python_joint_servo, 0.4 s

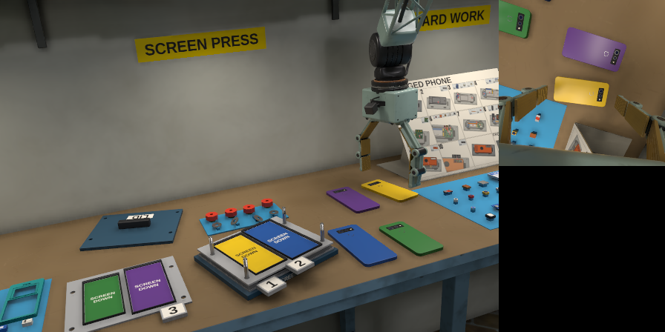R joints 108 47 85 0 48 -118, -249 -840 844, 0 0 -100, 17 -99 0, 165. Torso joints 27. Base. Camera 442 106 1277, -29 -91 -31, -94 33 -9
arm.servo_j([1.891, 0.821, 1.485, 0.000, 0.836, -2.061])
arm.gripper.move(0.165)
torso.move(0.027)
base.move(0.000, 0.000, 0.000)

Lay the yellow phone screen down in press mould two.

arm.servo_j([1.874, 0.813, 1.555, -0.062, 0.722, -1.983])
